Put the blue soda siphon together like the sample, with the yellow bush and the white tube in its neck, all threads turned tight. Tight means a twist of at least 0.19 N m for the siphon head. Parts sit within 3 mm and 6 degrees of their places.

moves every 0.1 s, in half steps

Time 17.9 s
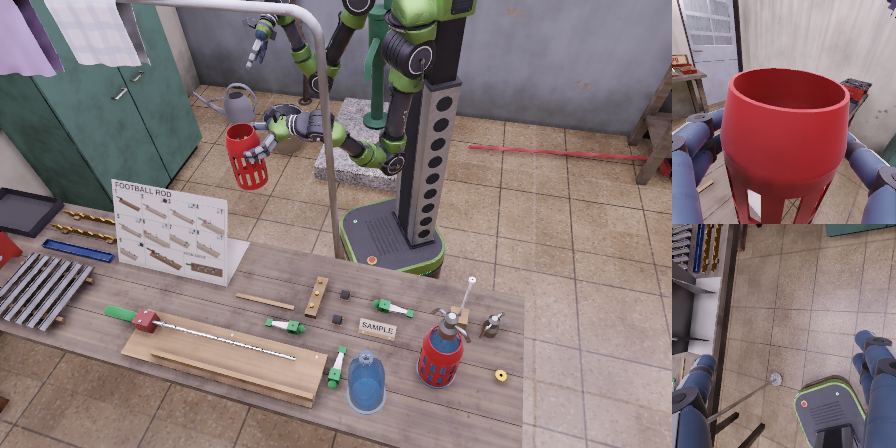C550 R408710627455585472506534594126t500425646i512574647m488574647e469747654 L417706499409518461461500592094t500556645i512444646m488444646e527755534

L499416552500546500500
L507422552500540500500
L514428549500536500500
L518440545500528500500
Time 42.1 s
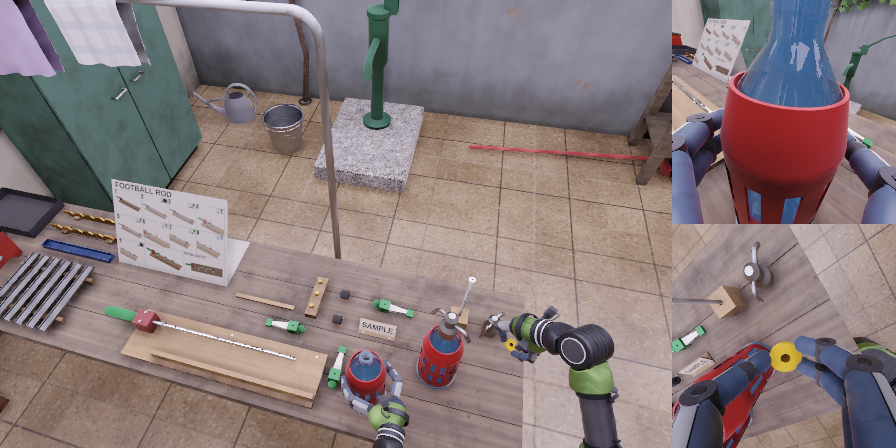C550 R587752359494597525571522433021t500480645i512518647m488518647e612749261 L499768348462517591592500539094t500556645i512444646m488444646e508757204

R470374475526482502500
R463378469524482500500
R455382466520482500500
R443388463514482501500
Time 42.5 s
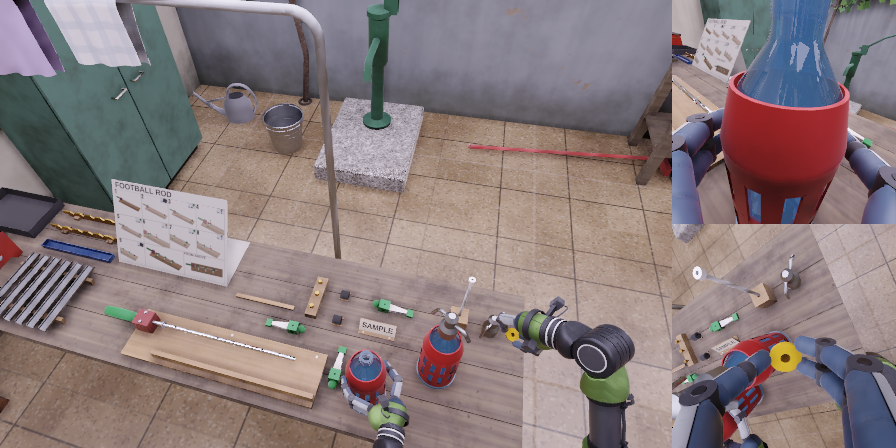C550 R581731354490592539578531445021t500480645i512518647m488518647e610748265 L499768348462517591592500539094t500556645i512444646m488444646e508757204

R431396464508482499500
R413410470502484500500
R400426477496484498500
R386442488488486499500
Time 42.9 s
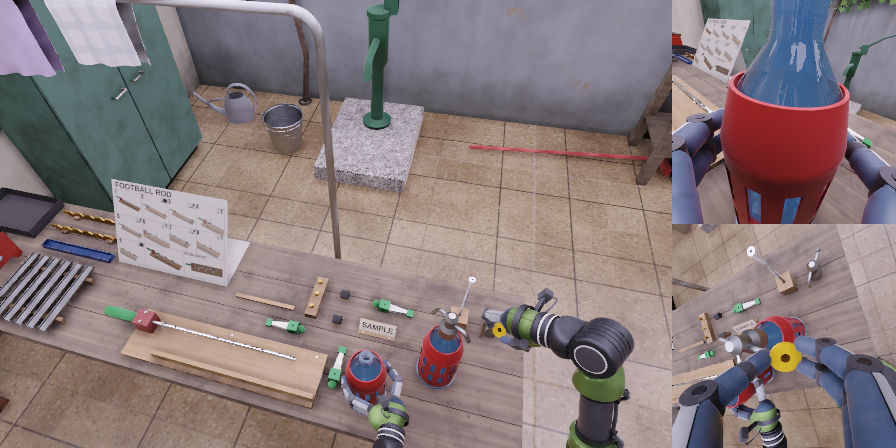C550 R569716350487590541582533453021t500480645i512518647m488518647e602742274 L499768348462517591592500539094t500556645i512444646m488444646e508757204

R377456495484486497500
R371468499482488498500
R370478501480488496500
R369484499479488494500
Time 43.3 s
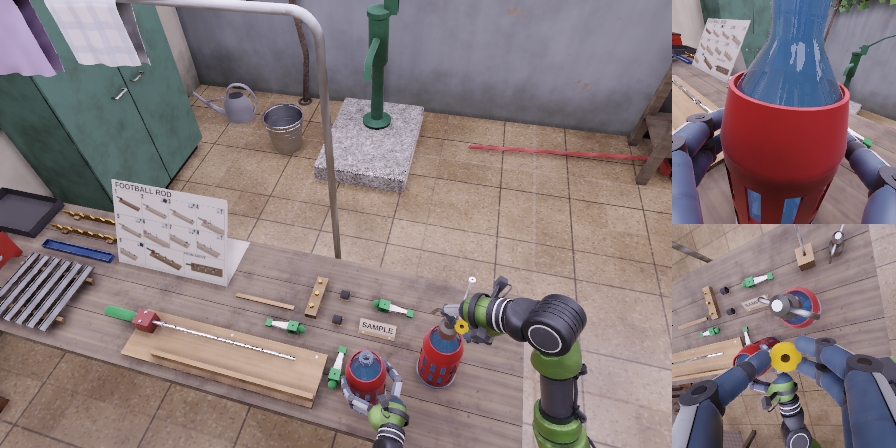C550 R548709349486594531586527457021t500480645i512518647m488518647e589732282 L499768348462517591592500539094t500556645i512444646m488444646e508757204

R369490497479488494500
R369496494481488492500
R370500487481488492500
R370508481481486490500
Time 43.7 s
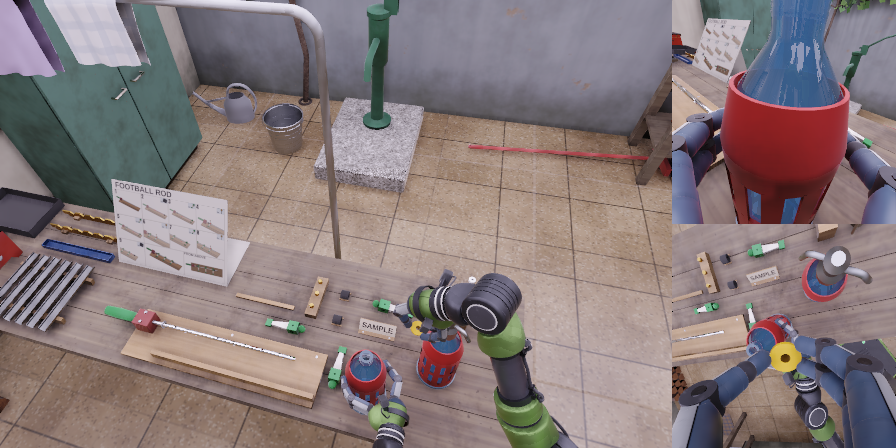C550 R523708348489598516591516461021t500480645i512518647m488518647e575722286 L499768348462517591592500539094t500556645i512444646m488444646e508757204

R373514477481486490500
R379526475483488487500
R392538477485488487500
R419554487487490489500
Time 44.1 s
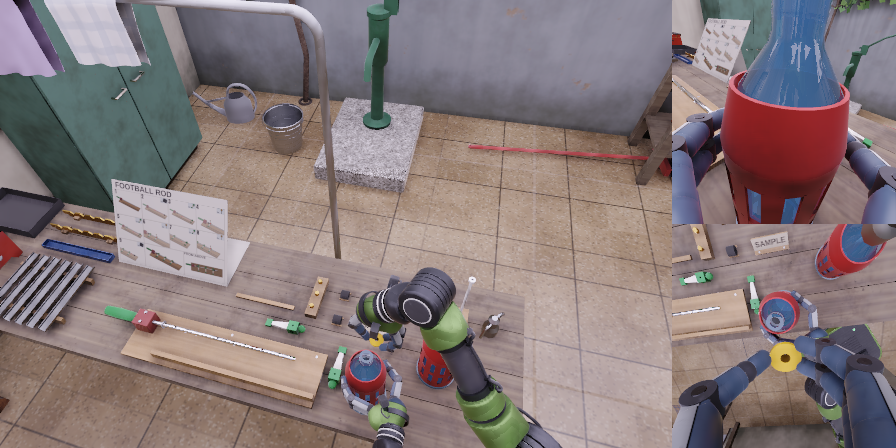C550 R502712344497600504594505467021t500480645i512518647m488518647e564712286 L499768348462517591592500539094t500556645i512444646m488444646e508757204

R450564498491492493500
R481564510
R501554514
R509534511
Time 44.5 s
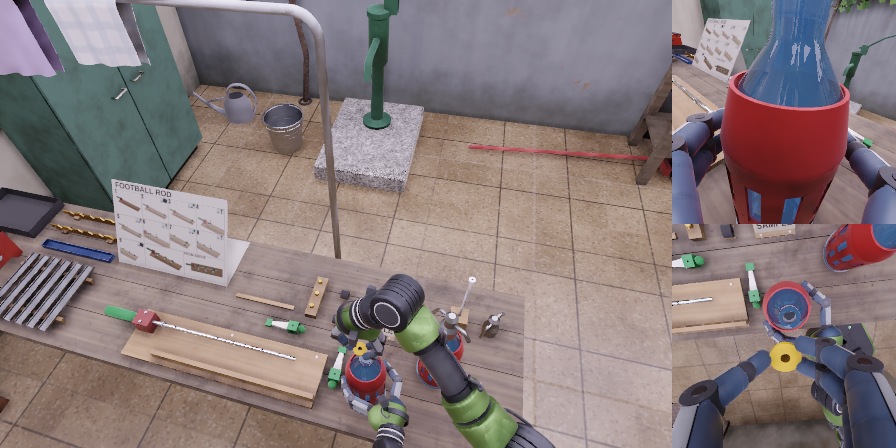C550 R495722345500600500595500470021t500480645i512518647m488518647e562711285 L499768348462517591592500539094t500556645i512444646m488444646e508757204

hold
hold
R502500500
hold
hold
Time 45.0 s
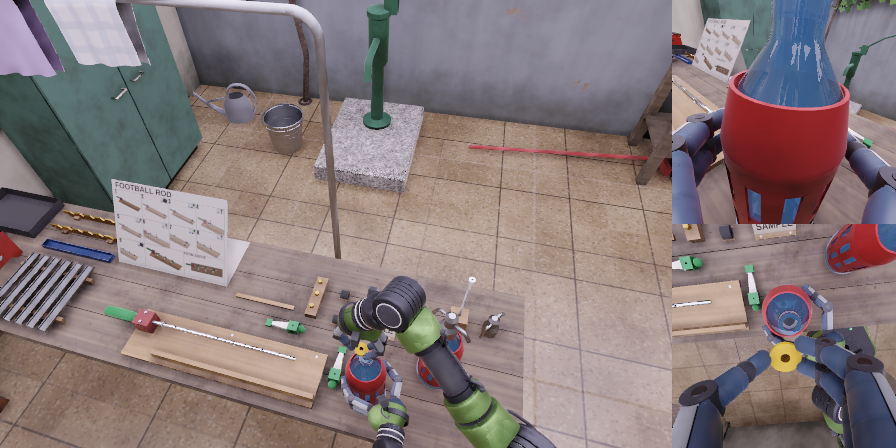C550 R496725346500600500595500470021t500480645i512518647m488518647e563712285 L499768348462517591592500539094t500556645i512444646m488444646e508757204

R511512507
R517526515
R520540516
R515542511
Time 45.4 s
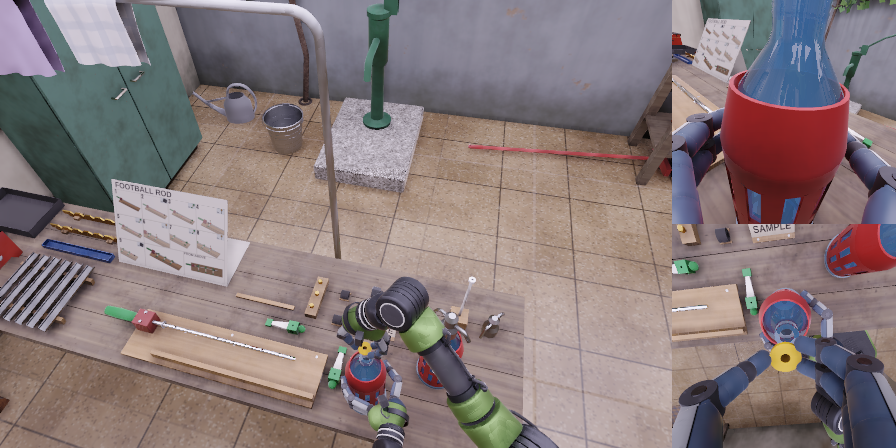C550 R498729348500600500595500470021t500480645i512518647m488518647e565714285 L499768348462517591592500539094t500556645i512444646m488444646e508757204

R508542505
R504538500
R502534498
R502528498
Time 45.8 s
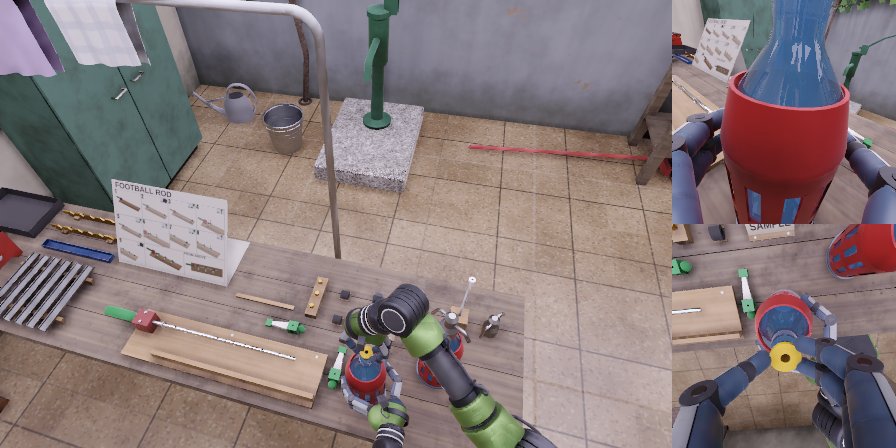C550 R499736349500600500595500470021t500480645i512518647m488518647e566717284 L499768348462517591592500539094t500556645i512444646m488444646e508757204

R502522498
R502518498
hold
hold
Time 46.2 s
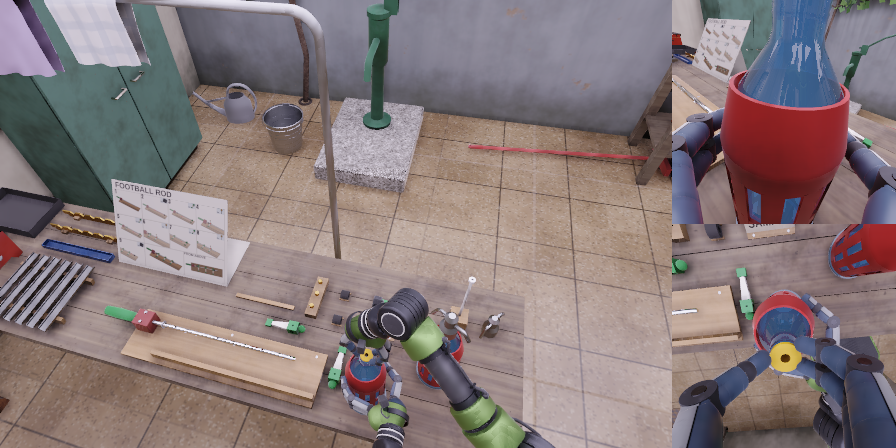C550 R499739349500600500595500470021t500480645i512518647m488518647e567718283 L499768348462517591592500539094t500556645i512444646m488444646e508757204

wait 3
R502500500
hold
hold
R502500500t500504499i500497499m500496499
Rt500501500i500500501m500499500
Rt500498500i500502500m500502500
Rt500497500i500503500m500503500
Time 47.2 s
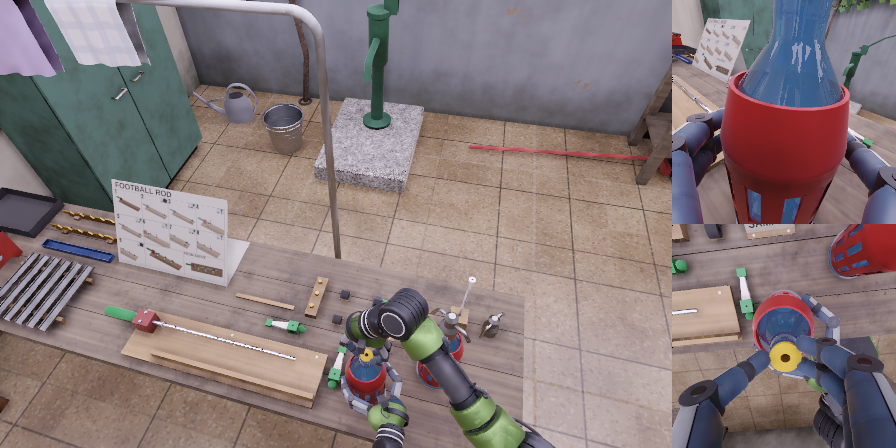C550 R499739349500600500595500470024t500478645i512519647m488519647e567718283 L499768348462517591592500539094t500556645i512444646m488444646e508757204

Rt500496500i500504500m500504500
Rt500493500i500507500m500509500
Rt500496500m500507500
Rt500497500
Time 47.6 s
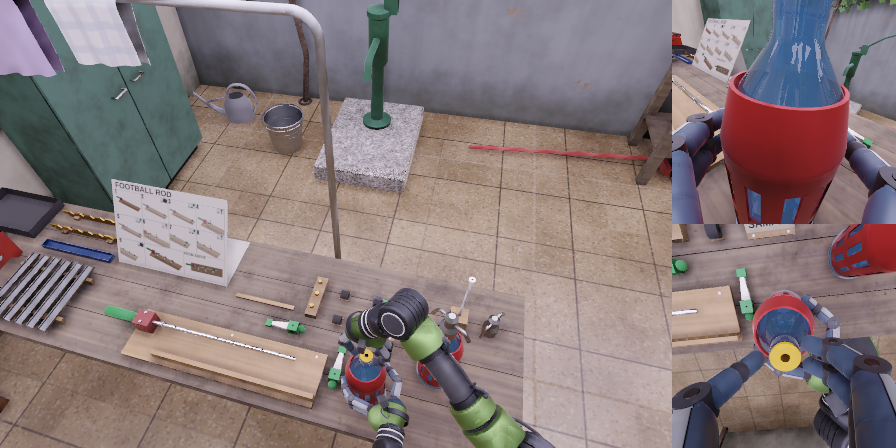C550 R499739349500600500595500470035t500473645i512524647m488525647e567718283 L499768348462517591592500539094t500556645i512444646m488444646e508757204

hold
hold
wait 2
R502466500t500494500i500506500m500505500
R506432503502502502500
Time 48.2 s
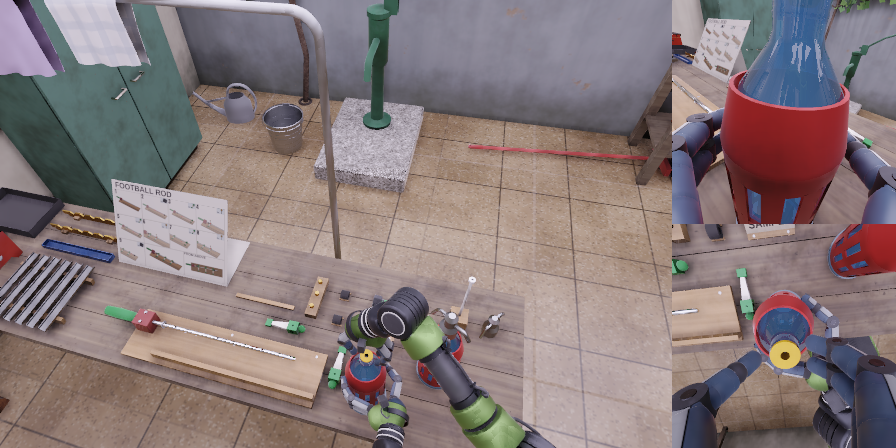C550 R499736349500600501595501470044t500469645i512530647m488530647e567718283 L499768348462517591592500539094t500556645i512444646m488444646e508757204

R518404522507506505500
R536402543513510511500
R556412567517514515500
R569430580522518518500
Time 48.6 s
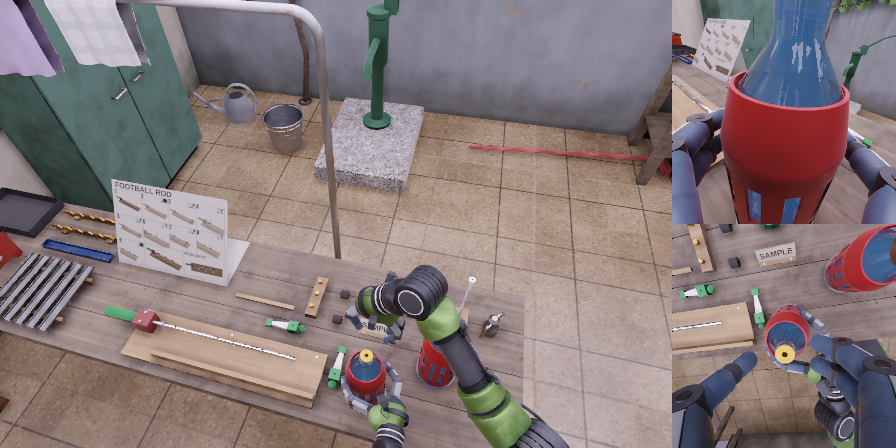C550 R503722355495600507594507466050t500466645i512533647m488532647e568714288 L499768348462517591592500539094t500556645i512444646m488444646e508757204

R580444587526520520500
R586456587528522520500
R594464584528522518500
R598470582525522516500
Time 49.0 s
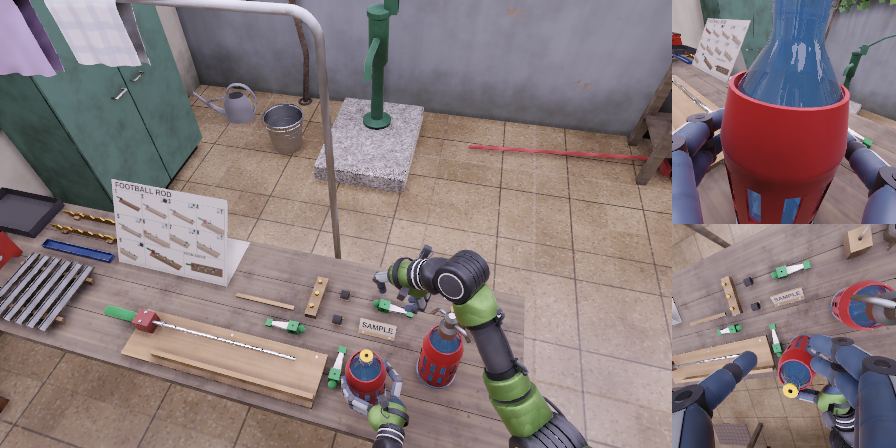C550 R519713373484596525586526456050t500466645i512533647m488533647e576717291 L499768348462517591592500539094t500556645i512444646m488444646e508757204

R603474577525522514500
R607482573523524512500
R610490569519524510500
R612500564515524509500
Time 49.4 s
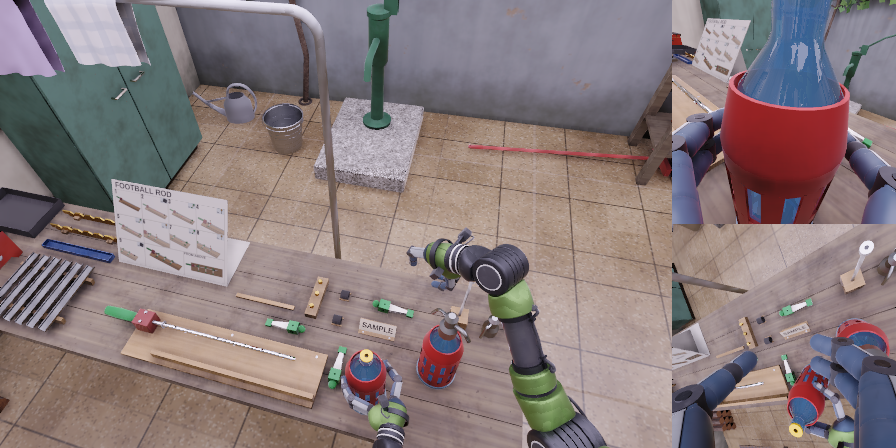C550 R538710386482590539577538449050t500466645i512533647m488533647e586721293 L499768348462517591592500539094t500556645i512444646m488444646e508757204

R613518556507524505500
R611536548500524504500
R605556533494524501500
R598568521490524501500
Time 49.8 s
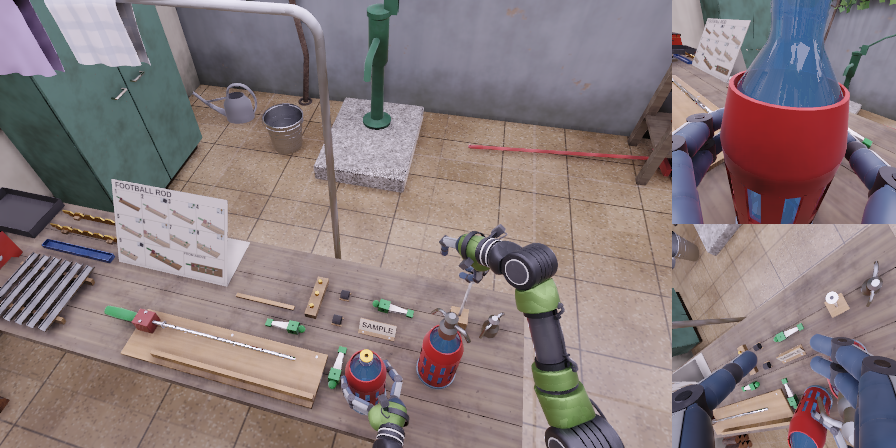C550 R557717394486590541568539438050t500466645i512533647m488533647e595724293 L499768348462517591592500539094t500556645i512444646m488444646e508757204

R587570508490522501500
R574566501490518501500
R558554499492514499500
R544540498492510499500
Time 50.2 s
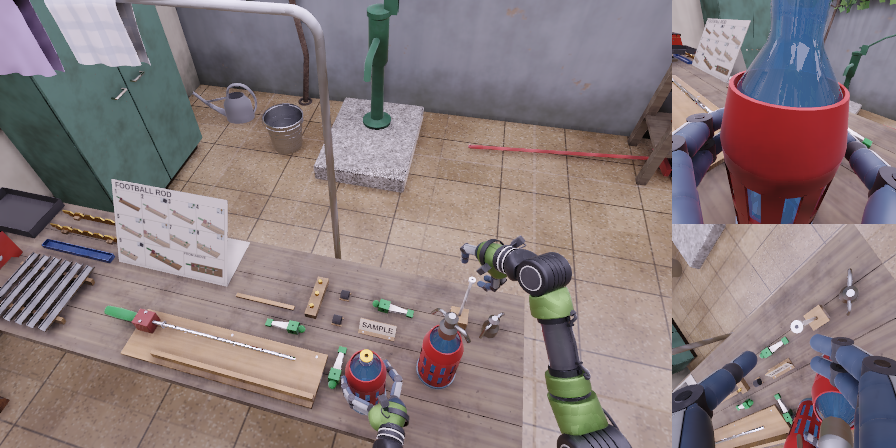C550 R569728395490592537561536429050t500466645i512533647m488533647e601729291 L499768348462517591592500539094t500556645i512444646m488444646e508757204

R528524498
R514512497498504500500
hold
hold
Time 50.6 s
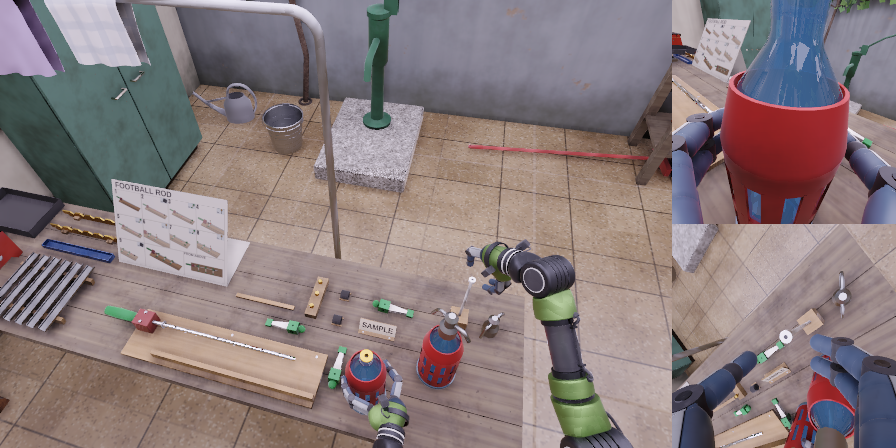C550 R572730395490593536559534427050t500466645i512533647m488533647e603730290 L499768348462517591592500539094t500556645i512444646m488444646e508757204

hold
hold
hold
R498496498
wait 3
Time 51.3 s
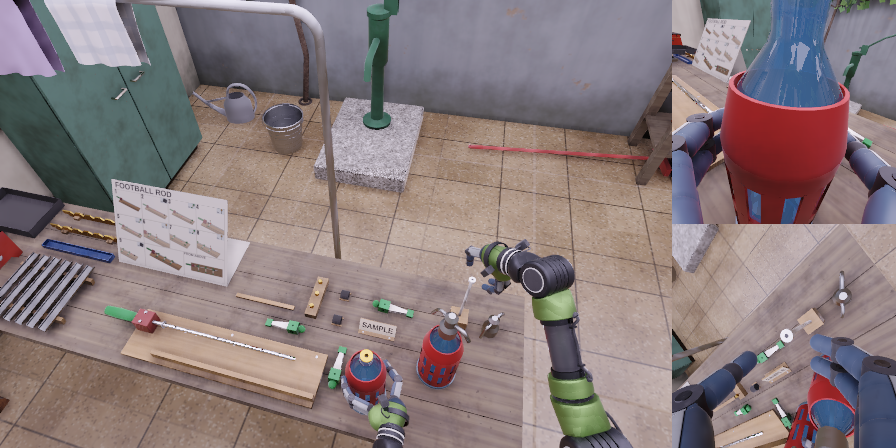C550 R572730395491593536559534427050t500466645i512533647m488533647e603730290 L499768348462517591592500539094t500556645i512444646m488444646e508757204

R496508504488500497500t500504500i500495499m500495499
R495516512475500494500t500512500i500487499m500488499
R494524519465500491500t500512500m500488500
R494528521463500489500i500493500m500493500
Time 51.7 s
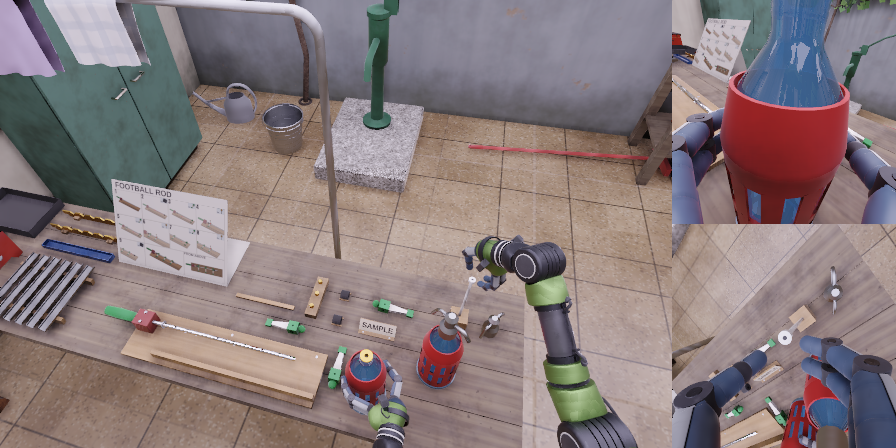C550 R571733397494597522560521423028t500476645i512522646m488522646e601725295 L499768348462517591592500539094t500556645i512444646m488444646e508757204

R496530518465500491500t500503499
R495530514471500491500t500503500i500498500m500497500
R497530510475500494500t500502500m500498500
R497532508481500494500t500505499i500496499m500496499 Lt500462496m500530498
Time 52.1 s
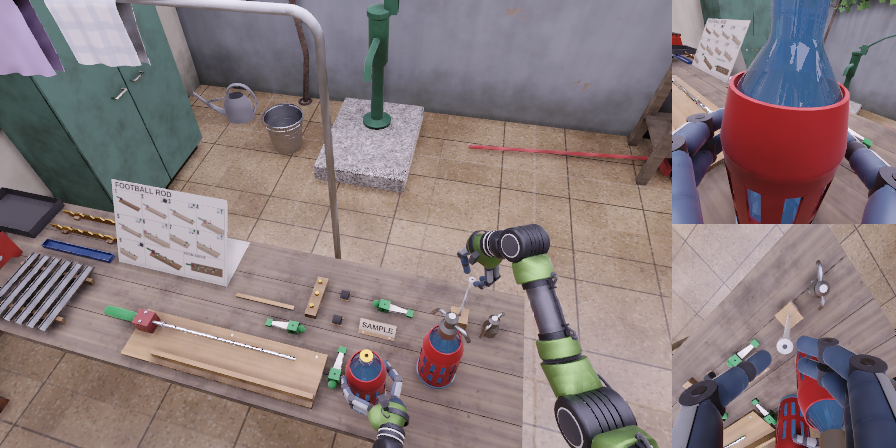C550 R570739399499600505561505421023t500480645i512520646m488519646e599714302 L499768348462517591592500539094t500556645i512444646m488444646e508757204

R498532504488500497500t500501500i500499500m500499500
R498530502492500499500t500503499i500497499m500497499
R500520500t500499500i500500501m500500501
Rt500503499i500498499m500498499
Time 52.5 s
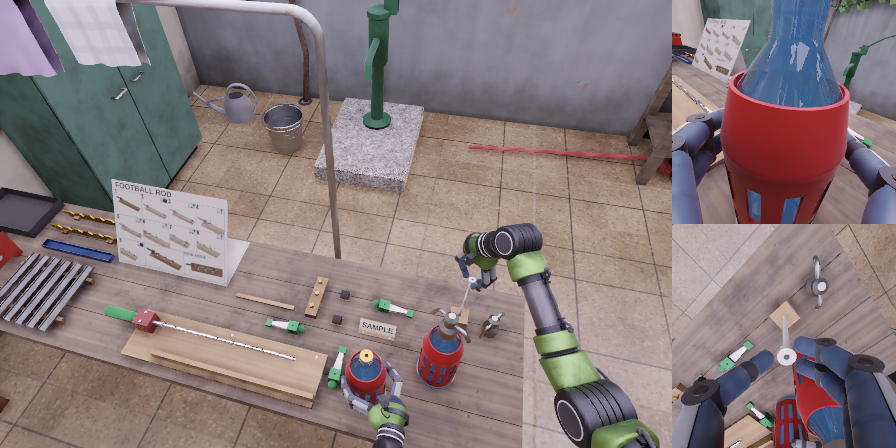C550 R570744400500600500561500421019t500482644i512518646m488518646e599711304 L499768348462517591592500539094t500556645i512444646m488444646e508757204

Rt500506499i500496499m500496499
Rt500499501i500499500m500499500
Ri500502501m500502501
hold
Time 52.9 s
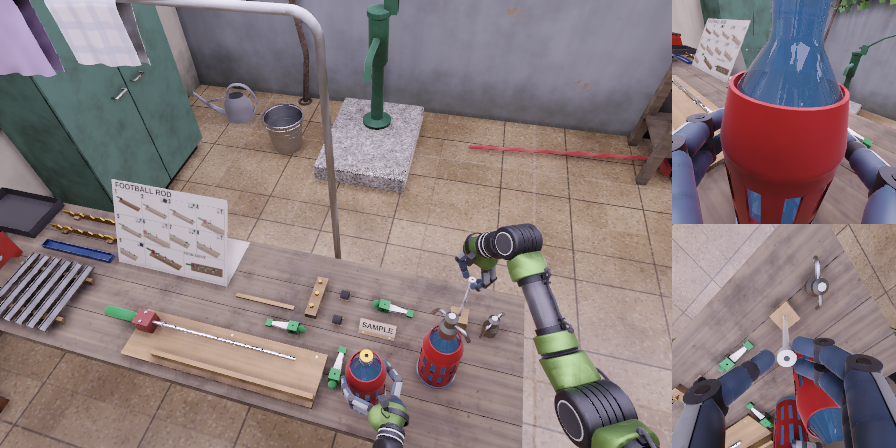C550 R570744400500600500561500421016t500483645i512516646m488516646e599711304 L499768348462517591592500539094t500556645i512444646m488444646e508757204

Rt500504501i500497501m500496501
Rt500504500m500496500
Rt500505500i500495500m500495500
Rt500505500i500494500m500495500
